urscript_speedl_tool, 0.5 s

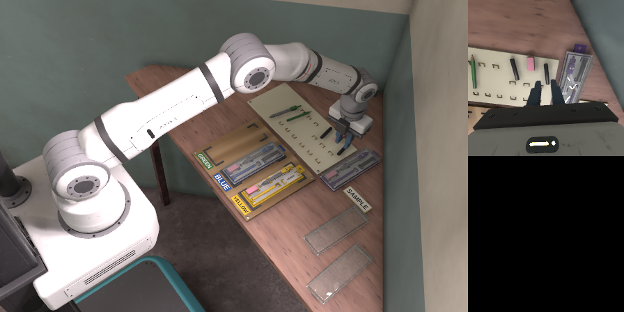R 309 1098 887, -1 100 0, 74 1 -67, 19. Base. Camera 1151, 0 80 61, 100 0 0

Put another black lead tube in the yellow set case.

speedl(in_tool([0.017, 0.004, 0.013, -0.01, -0.01, -0.01]), a=5)
rq_move(211)
set_base([0.000, 0.000, 0.000])
